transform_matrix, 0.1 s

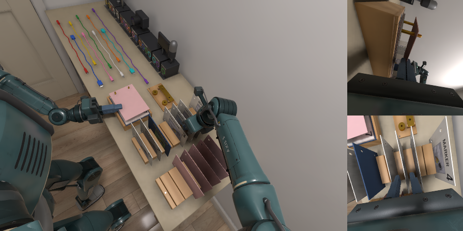R 511 -111 111, 3 33 -94, 99 -12 -1, 26. L 360 126 74, 89 -45 3, -2 4 100, 1. Base. Camera 209 -249 665, 43 31 -85, 74 -65 14
right matrix: 0.115 0.993 0.035 0.511 0.935 -0.120 0.333 -0.111 0.335 -0.006 -0.942 0.111; gripper: 0.026
left matrix: 0.449 -0.018 0.894 0.360 0.893 0.041 -0.448 0.126 -0.029 0.999 0.035 0.074; gripper: 0.001
base: 0.000 0.000 0.000

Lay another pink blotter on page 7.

right matrix: 0.115 0.993 0.035 0.511 0.935 -0.120 0.333 -0.111 0.335 -0.005 -0.942 0.102
left matrix: 0.449 0.004 0.893 0.359 0.892 0.047 -0.449 0.126 -0.044 0.999 0.018 0.064; gripper: 0.000
